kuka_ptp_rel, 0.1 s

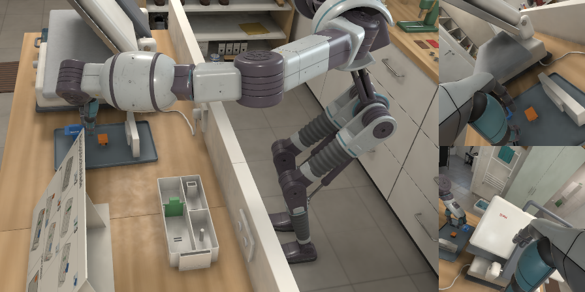R joints 139 27 -67 112 -99 109 -100, 600 29 476, 0 0 -100, 100 0 0, 119, tips 21 -14 152, 30 130 154, 6 130 155. L joints -53 132 70 63 138 -69 -77, 852 358 108, 0 0 -100, -17 99 0, 29, tips 21 -33 153, 30 -82 154, 5 -82 155. Torso joints 415. Base. Camera 638 1474 956, -12 -77 -63, -99 8 9

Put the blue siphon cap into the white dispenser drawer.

R: PTP_REL {A1 0.04, A2 -0.05, A3 0.00, A4 0.01, A5 0.02, A6 0.04, A7 0.06}
L: PTP_REL {A1 -0.57, A2 2.42, A3 0.33, A4 -2.56, A5 0.44, A6 -0.02, A7 0.07}
